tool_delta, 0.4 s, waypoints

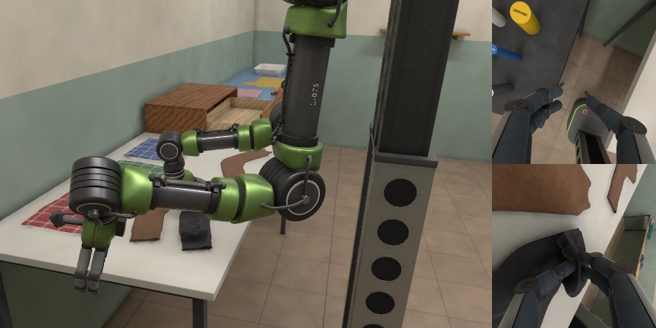R -121 599 1194, 53 69 50, 49 -73 48, 2, tips 0 -7 141, 12 12 146, -12 12 146. L -271 491 644, -21 98 -1, -3 0 100, 34, tips 0 26 145, 12 -25 147, -12 -25 147. Base. Camera 642, 1 37 93, 100 -3 0

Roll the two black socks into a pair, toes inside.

R500493497521500500520t500485505i500506501m500507501 L500500500500500500501t500500500i500500500m500500500 B500500500
